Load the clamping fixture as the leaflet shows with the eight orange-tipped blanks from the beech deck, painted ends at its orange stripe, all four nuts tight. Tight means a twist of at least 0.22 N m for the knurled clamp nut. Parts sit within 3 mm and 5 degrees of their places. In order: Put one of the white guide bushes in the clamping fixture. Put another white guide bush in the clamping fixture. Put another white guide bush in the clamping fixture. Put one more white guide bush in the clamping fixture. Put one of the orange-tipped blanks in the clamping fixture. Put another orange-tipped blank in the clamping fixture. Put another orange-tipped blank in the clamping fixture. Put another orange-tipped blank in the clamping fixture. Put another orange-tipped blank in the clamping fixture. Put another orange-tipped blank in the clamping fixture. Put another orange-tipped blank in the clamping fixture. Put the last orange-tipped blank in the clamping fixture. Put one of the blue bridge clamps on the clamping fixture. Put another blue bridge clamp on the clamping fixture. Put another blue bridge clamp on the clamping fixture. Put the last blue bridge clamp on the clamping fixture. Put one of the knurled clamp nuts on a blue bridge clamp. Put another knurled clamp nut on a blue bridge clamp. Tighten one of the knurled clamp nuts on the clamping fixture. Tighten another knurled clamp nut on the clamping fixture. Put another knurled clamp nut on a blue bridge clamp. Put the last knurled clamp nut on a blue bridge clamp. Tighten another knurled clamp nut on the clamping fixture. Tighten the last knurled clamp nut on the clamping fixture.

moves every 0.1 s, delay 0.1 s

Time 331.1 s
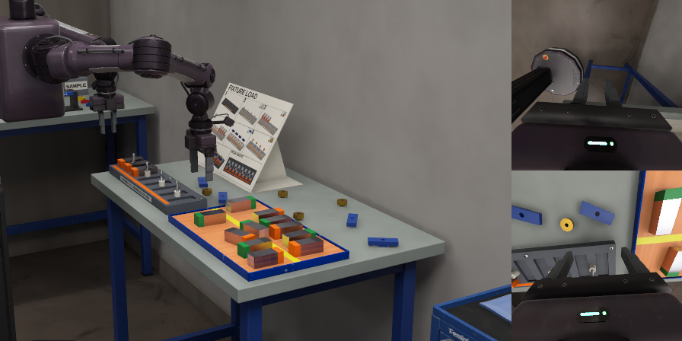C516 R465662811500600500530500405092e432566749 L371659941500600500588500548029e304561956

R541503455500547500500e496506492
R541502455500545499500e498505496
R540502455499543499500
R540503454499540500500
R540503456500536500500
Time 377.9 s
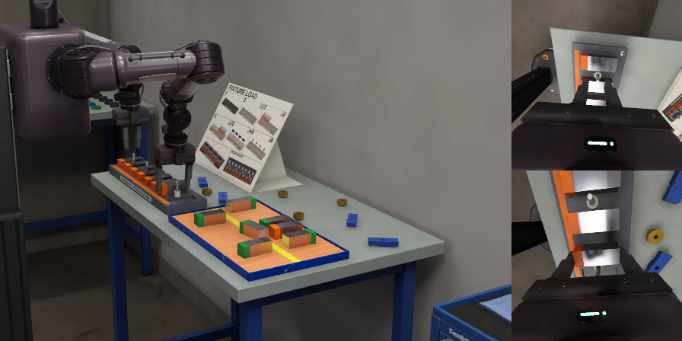C516 R439672818491599507587504548080e466569751 L400659888500600500588500548029e332562903

R502500500
R502501499501500498500
R501501498502500497500
R502501496
R502500495500501499500
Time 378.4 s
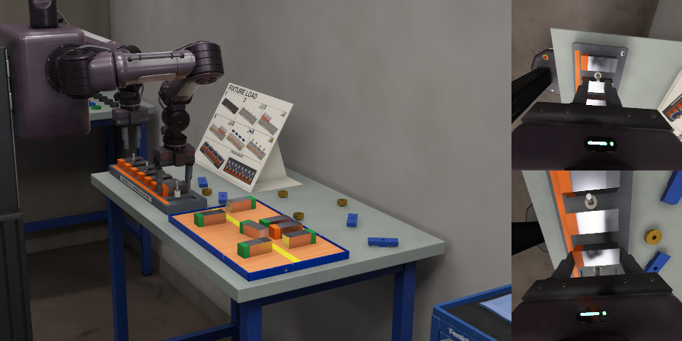C516 R439672818494599509587500549080e467569750 L399659888500600500587500548029e333562903

R501501496496501498500
R499502498494500496500
R499503499494500496500
R499502500495500497500
hold
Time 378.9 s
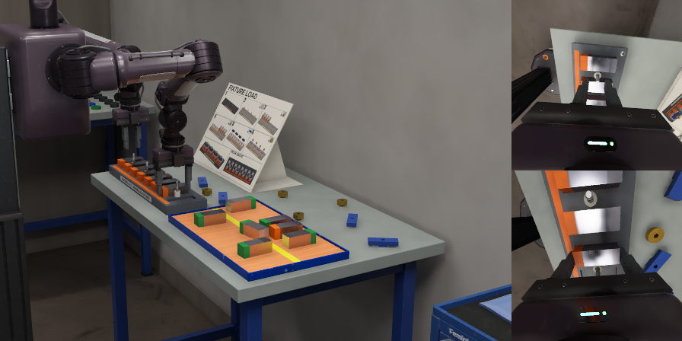C516 R439674818499600501588500548080e464569758 L399659889500600500587500548029e333562903

R499499499
hold
hold
R499500499500500500512
hold
hold
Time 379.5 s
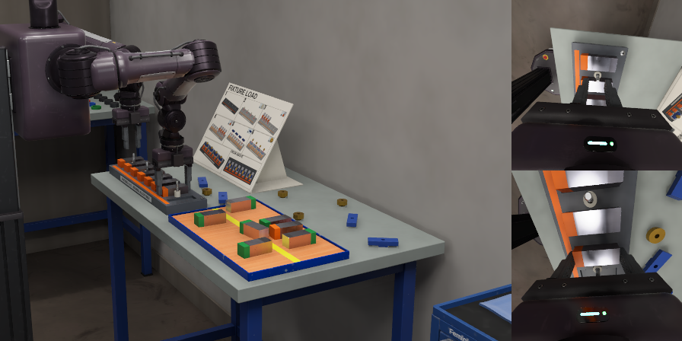C516 R439674818500600500588500548080e464569758 L400659888500600500588500548029e333562903

hold
hold
hold
R500497499
R500487498
R501477497
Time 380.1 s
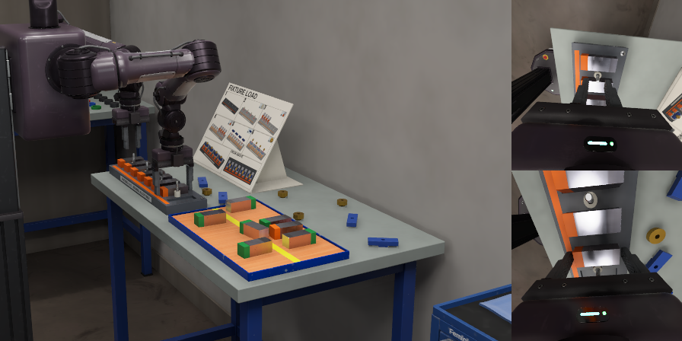C516 R439673818500600500588500548092e464567758 L400659888500600500587500548029e333562903

R508472491500502499500
R517473482500505499500
R530483471500511500500e508486465
R541495462500518501500
R545502457500523501500
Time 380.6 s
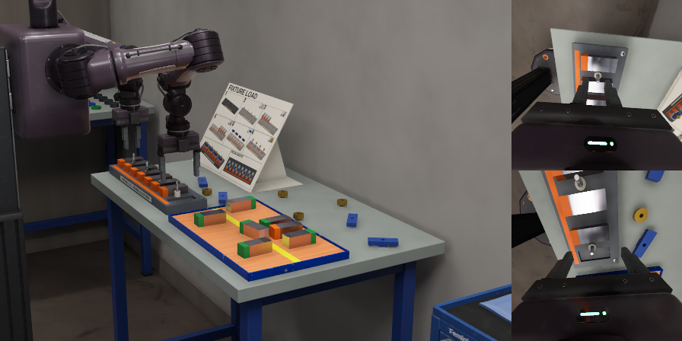C516 R449662809501600500593499537092e468560741 L399659888500600499588500548029e333562903

R546503457500526500500
R545503458500528499500
R545503458500530499500
R544504457500532500500
R545504457500533500500e495504469
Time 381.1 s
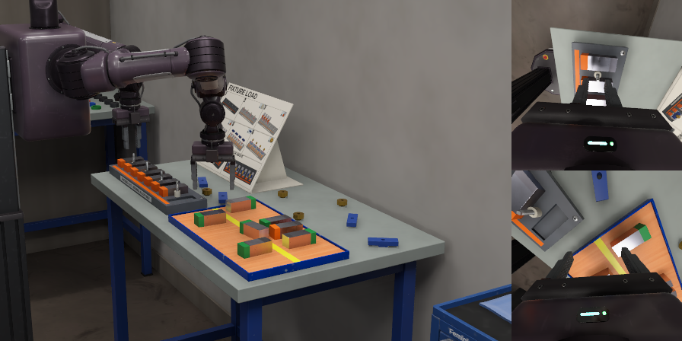C516 R475663786500600500599500484092e468563717 L399659888500600500587500548029e332562903

R545504457500532500500
R546503457500532500500
R545503457500531500500
R545503458500530499500
R545503459500527499500
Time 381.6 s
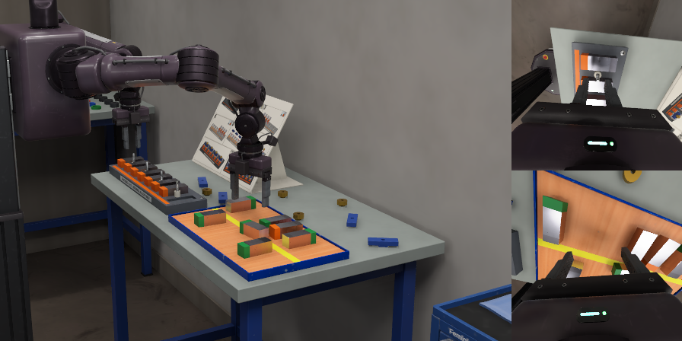C516 R501666763500600501571501430092e464567704 L400659888500600500587500548029e332562903

R544503459500523500500
R539503463499518500500
R532502470499514499500e504501510
R521500480500508499500e503500509
R512498489500503499500
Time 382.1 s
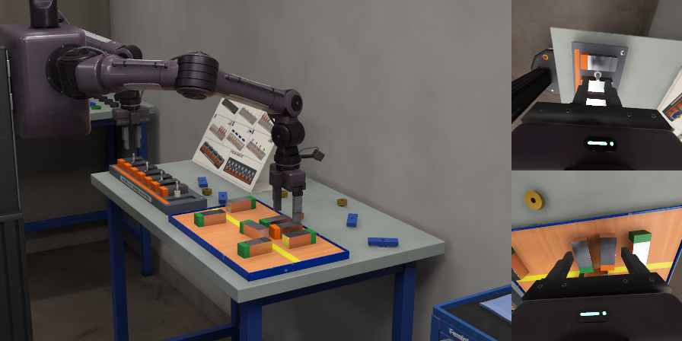C516 R522668743500600500541500409092e465568705 L400659888500600500587500548029e333562903

R504499495
hold
hold
hold
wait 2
R498499500
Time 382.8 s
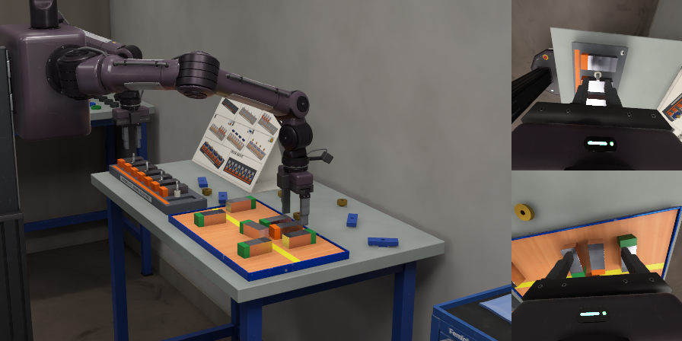C516 R524668741500600500540500408092e465569705 L400659888500600500587500548029e332562903

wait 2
R498499500500500500460
R498500500500500500460
R499499499500500500460
R499499499
R499499500500500500460
R499499500500500500472
hold
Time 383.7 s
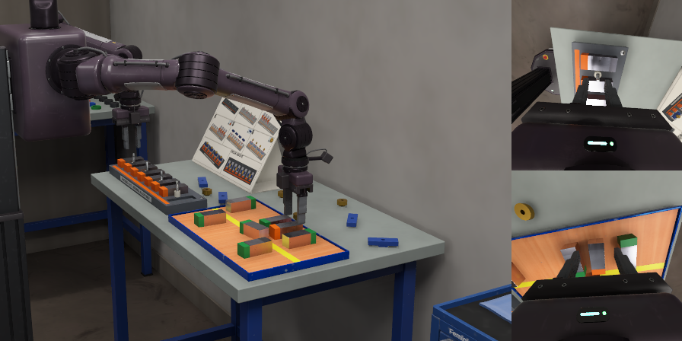C516 R524668741500600500540500408052e465569705 L400659888500600500588500548029e332562903

hold
R498500499
R498504499
R498509499
R498513500
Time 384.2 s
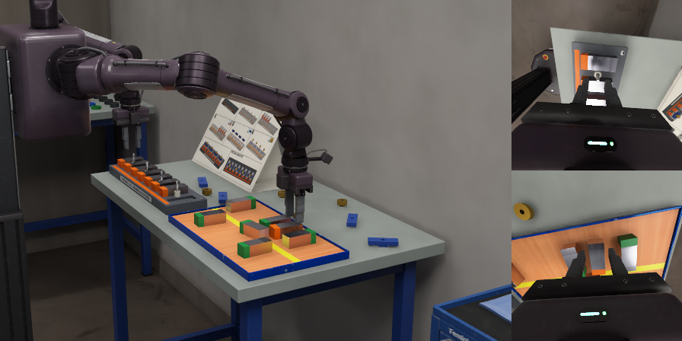C516 R524669741500600500540500408044e465570706 L400659888500600500588500548029e332562903

R499514500
R499511500
R499506500
hold
hold
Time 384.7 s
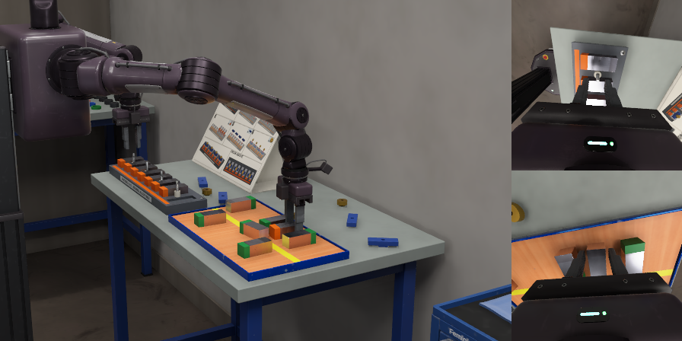C516 R524675741500600500540500408044e466572707 L400659888500600500588500548029e332562903

hold
hold
R499499500500500500477
hold
hold
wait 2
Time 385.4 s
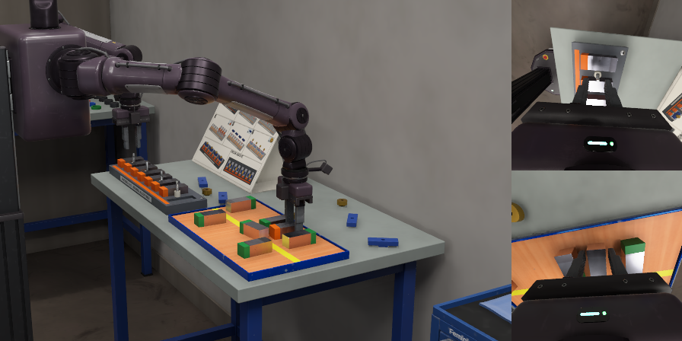C516 R524675741500600500540500408032e466572707 L400659888500600500587500548029e332562903

hold
R498497499
R498488499
R498475501
R493462506
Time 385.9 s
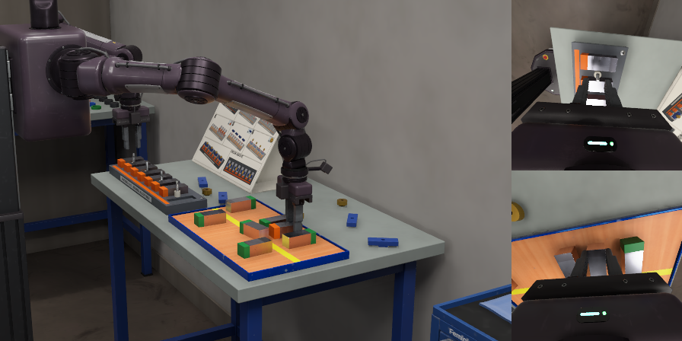C516 R524672741500600500540500408032e465570705 L400659888500600500588500548029e332562902

R485456511
R473464523500499500500
R462476534
R456488539500499500500e501494504
R455497541500498500500e504497511
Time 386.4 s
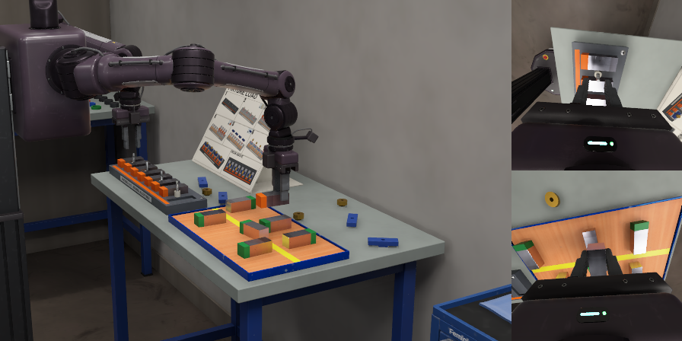C516 R511655753501600500541500409032e463563701 L400659888500600500587500548029e332562903

R453501542500498501500e506500515
R453501542500498501500e507498519
R453501542500498500500e508492527
R453501541500498500500e508493531
R454501541501498501500e507496533
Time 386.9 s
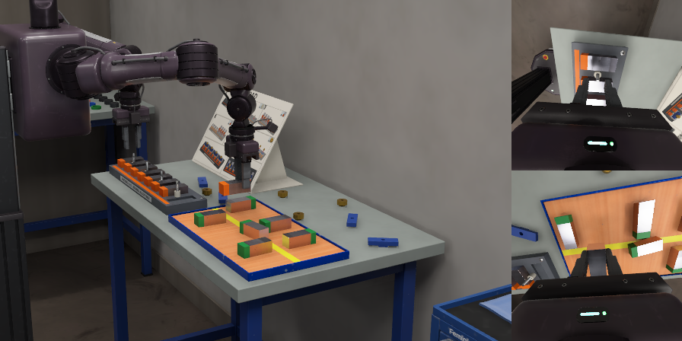C516 R485656777501600500545499411032e466561712 L400659888500600500588500548029e333562903

R453501541501498501500
R454501541500498500500
R454502541500498500500e503498548
R459501537e499492546
R464500531500499501500e497495540
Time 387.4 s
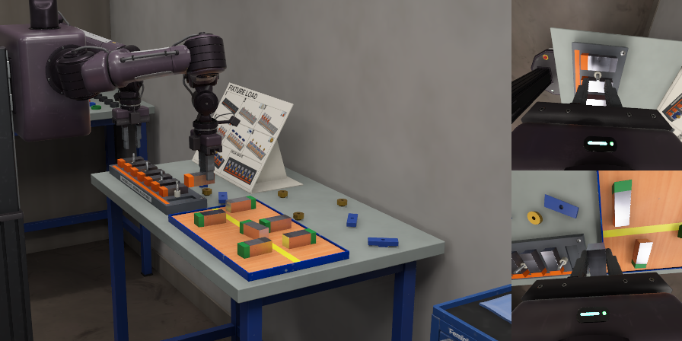C516 R460657800501600500548500412032e468559734 L400659888500600500588500548029e332562902

R475501520500499501500
R485500511
R494499504
hold
hold
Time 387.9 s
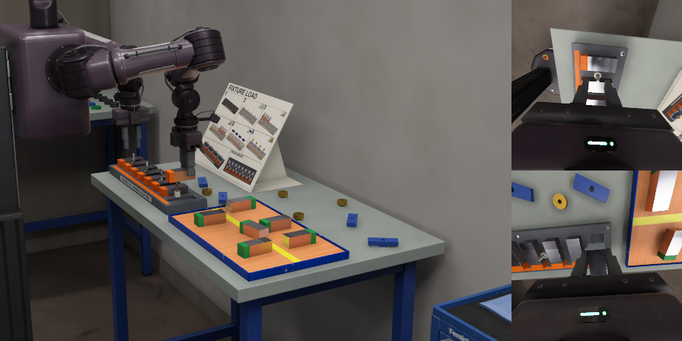C516 R451658808500600500548500413032e467559742 L400659888500600500588500548029e333562903

hold
hold
hold
R500499498
R501499497
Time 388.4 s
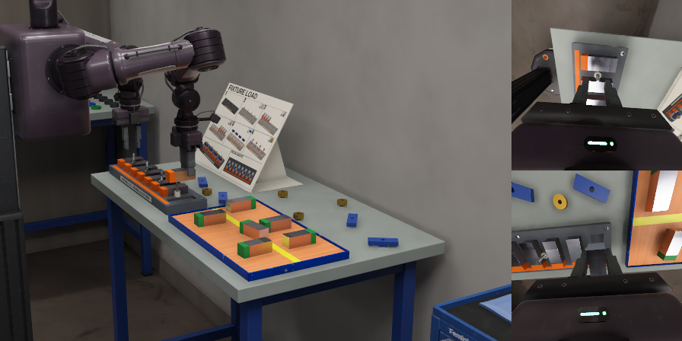C516 R451658808500600500548500413032e467559742 L399659888500600500587500548029e332562903

hold
hold
hold
R507497492
R517496485
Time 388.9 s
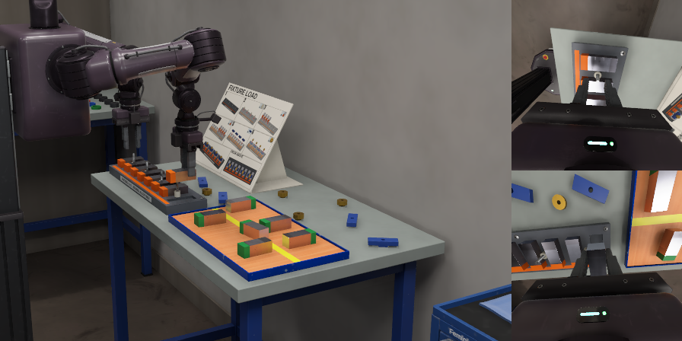C516 R451658808500600500548500413032e467559742 L400659888500600500588500548029e332562903

R528496476
R536495469
R541494465
R543493464e497494468
R544493464500500499500e496494470
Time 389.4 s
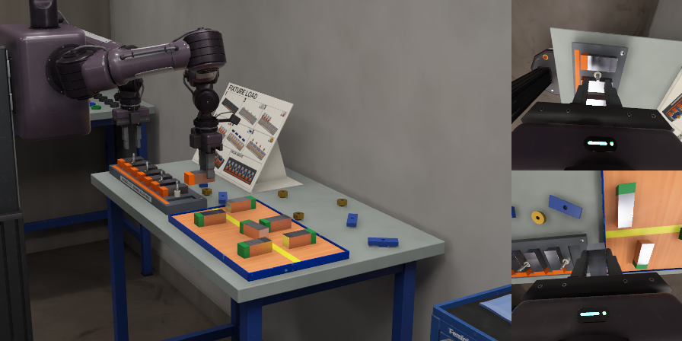C516 R470655793500600500548500413032e467557723 L400659888500600500588500548029e332562903

R544494465501500497500e495497470
R542503468504500493500e494502469
R538513472506500489500
R528525480507500487500
R518534488507500487500e497527479
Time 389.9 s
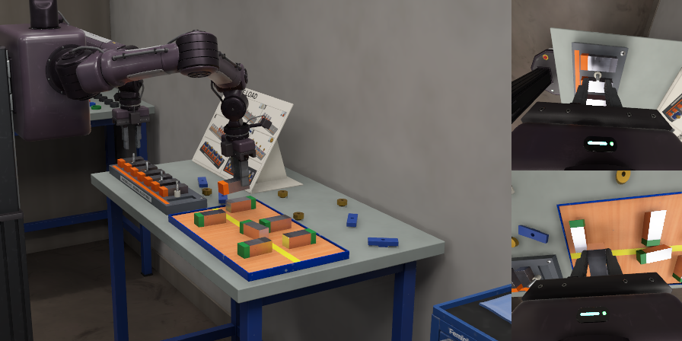C516 R493658776512599507549500413032e464560705 L400659888500600500588500548029e332562903

R510531495507500487500e497526483
R504521500507500487500
R500512502505500492500
R498506501
R498505501
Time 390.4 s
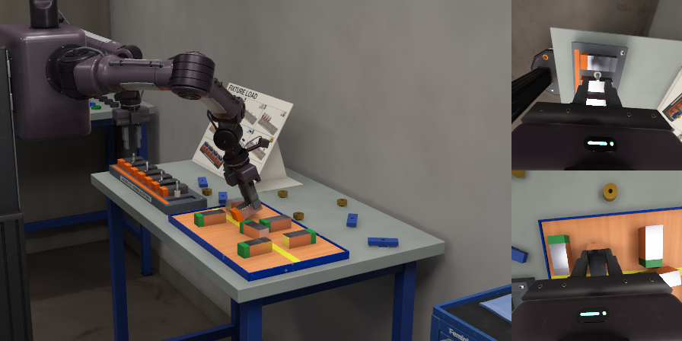C516 R498670774530594517549500413032e462568699 L400659888500600500588500548029e333562903

R498506501
R497506501
hold
hold
hold
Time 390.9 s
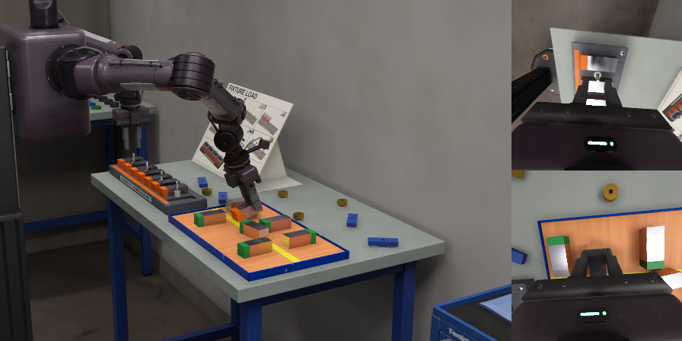C516 R498671775530594517549500413032e463568699 L400659888500600500588500548029e333562903

R496503500500500500510
R496504500500500500509
hold
hold
R496503500
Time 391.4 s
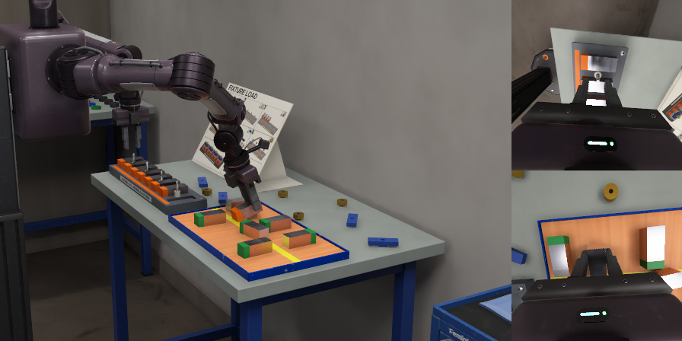C516 R498671774530594517549500413036e463569699 L400659888500600500587500548029e333562903

hold
R498494500501502499500
R498486499501504499500
R499485499499511502500
R498491497498522507500
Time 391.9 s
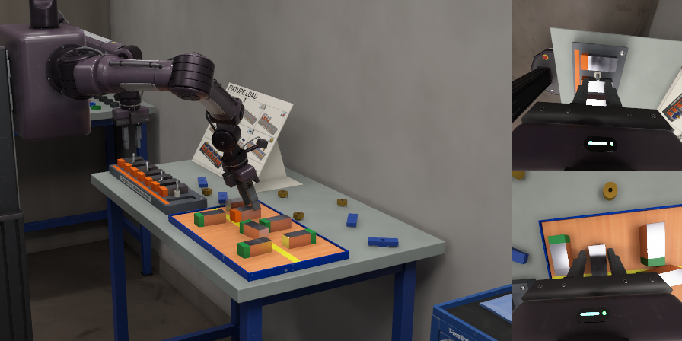C516 R497668774531594516544500410041e463568699 L400659888500600500588500548029e332562903

R497496497498531510500
R497497497498536512500
R496497497499538513500e508499525
R495497497501539513500
R495496498503539512500
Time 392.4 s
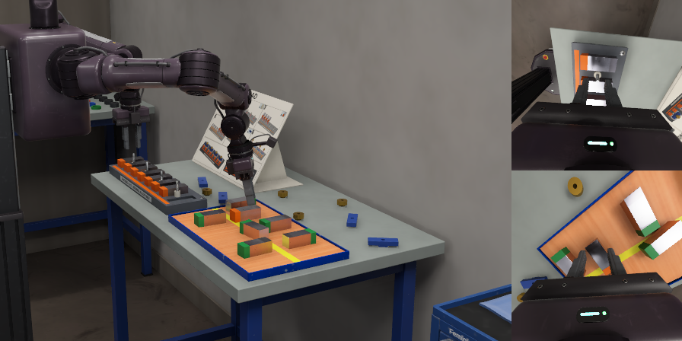C516 R496666773515599498483501401041e467568710 L400659888500600500588500548029e332562903

R494497499505539510500
R495498499504537507500
R497501498502536504500
R498502498501531501500
R497503498500523500500
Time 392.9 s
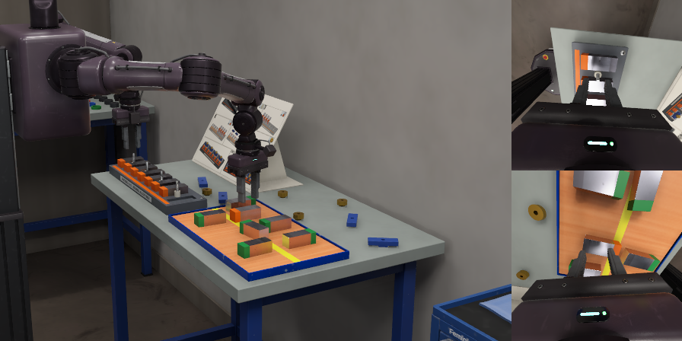C516 R494666773500600500422500437041e466572709 L400659888500600500587500548029e332562903

R497503499500514499500
R497503499
R498501498500501500500
R499500498
hold
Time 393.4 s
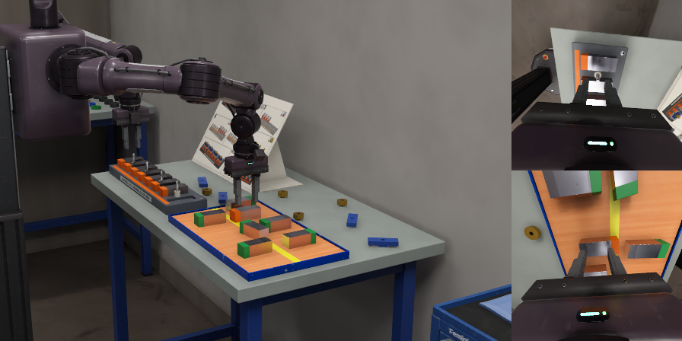C516 R493667772500600500412500452041e466573708 L400659888500600500587500548029e332562903

hold
R499500500500500500540
R499499500500500500540
R499499499500500500540
R499499499500500500540
R499500499500500500535
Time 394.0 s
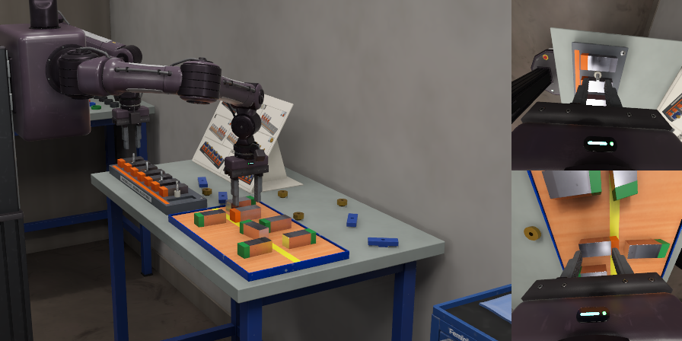C516 R493667772500600500412500452071e466573708 L400659888500600500588500548029e332562903

hold
hold
hold
R498500498500499500500
R497502497
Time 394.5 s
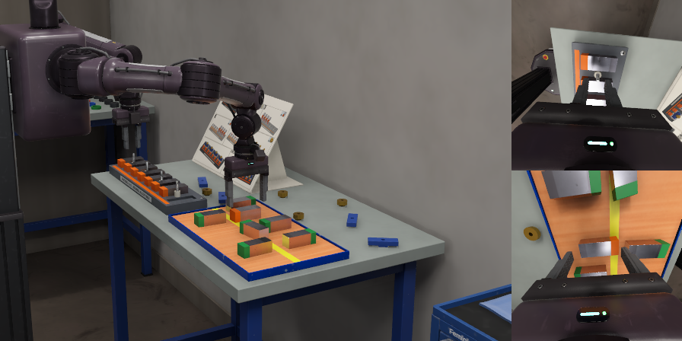C516 R493668772500600500413500451091e466573708 L400659888500600500588500548029e332562903

R496506496501499500500
R498509497e502501502
R499511498
R499511500
R499510500
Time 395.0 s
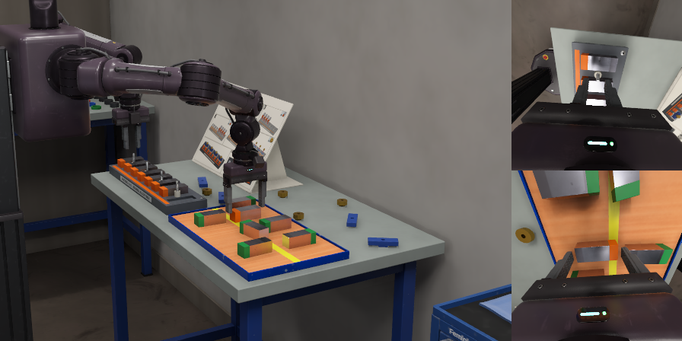C516 R492673771500600500413500450091e466574708 L400659888500600500588500548029e332562903

R499507499
R499503499
hold
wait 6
R499500500500500500478
hold
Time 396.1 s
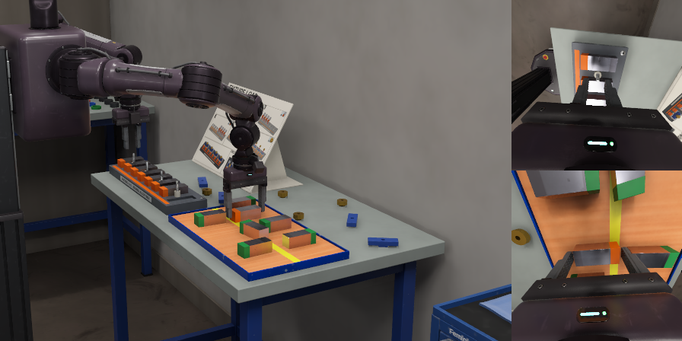C516 R492675772500600500413500450091e466575709 L400659888500600500587500548029e332562903

hold
hold
hold
hold
R498493500
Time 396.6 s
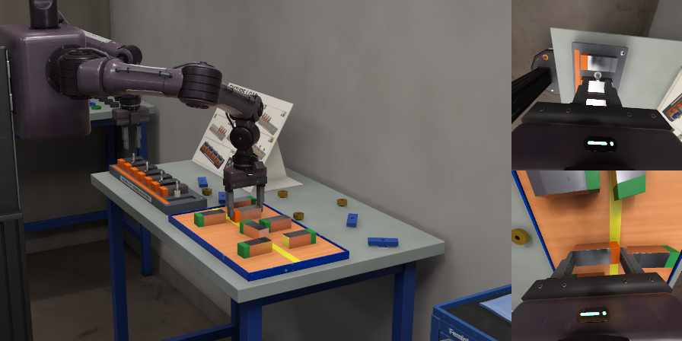C516 R492675772500600500413500450080e466575709 L400659888500600500588500548029e332562903

R496481501
R488470508
R474465518e502478508
R461469527e504471520
R453480534e505478529
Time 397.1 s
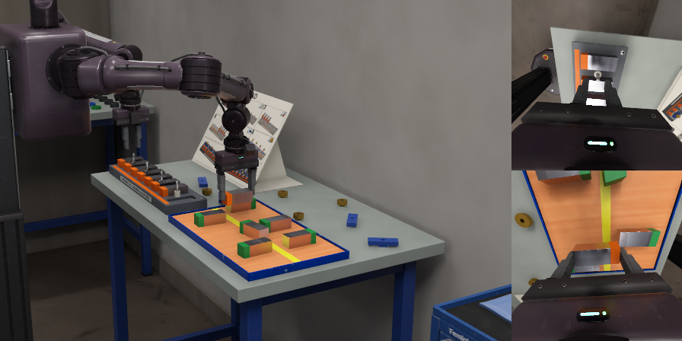C516 R482661779500600501413501451080e467566711 L400659888500600500587500548029e333562903

R449490536499501500500e505484537
R448494537e505490541
R449496536e503496543
R452496534e500493544
R460496528e497492540
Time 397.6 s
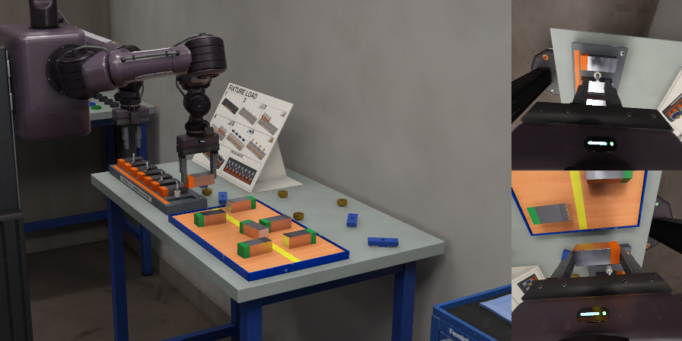C516 R454658799501600500413500451080e468561733 L400659888500600500587500548029e332562903

R471497520e497495528
R482498511
R493498503
hold
hold
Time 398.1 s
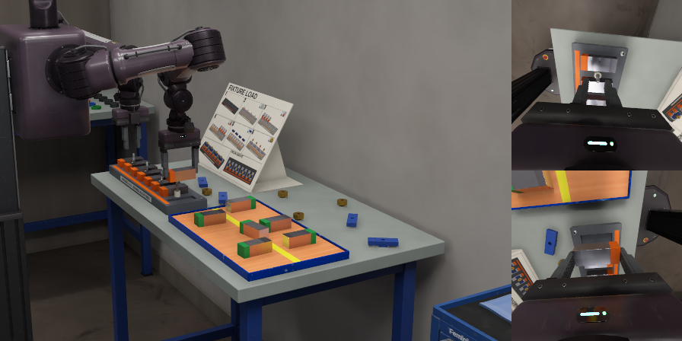C516 R446657806500600500413500451080e467559741 L400659888500600500588500548029e333562903

hold
R499499499
R499501499
R499509499498500500500
R499519498496500500500
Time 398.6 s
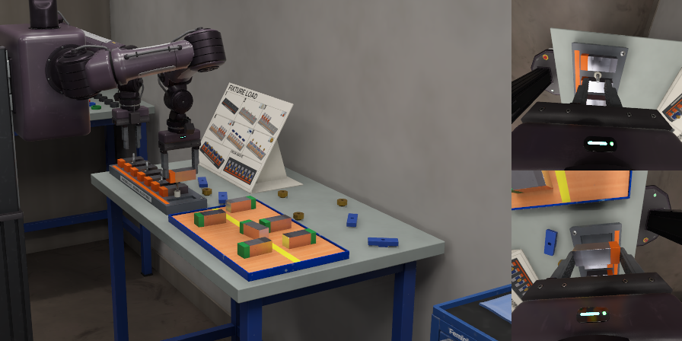C516 R446659806500600499413500451080e467560743 L399659888500600500587500548029e332562903

R499523498495500499500
R499522498494500499500
R499517498495500499500
R500513499497500499500
R500508498
